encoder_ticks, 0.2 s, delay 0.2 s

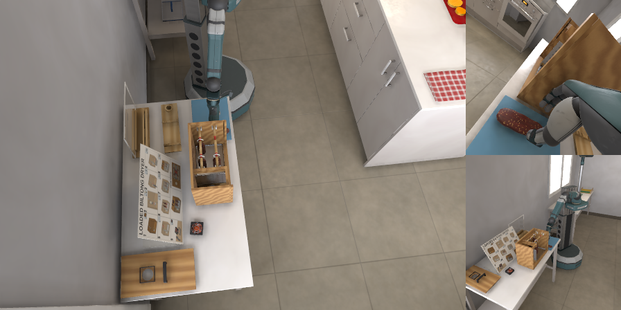R joints 74 71 64 8 2, 278 -693 864, 2 0 -100, 25 -97 0, 50, tips 15 14 124, 21 79 125, 4 79 125. Torso joints 736. Base. Camera 647 -1460 2426, -13 38 -92, 93 36 1
2888,2857,2772,2139,2072,50,15,14,124,21,79,125,4,79,125,736,0,0,2048

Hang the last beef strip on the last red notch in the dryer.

2887,2942,2703,2123,2078,49,15,15,124,21,79,125,4,79,125,736,0,0,2048
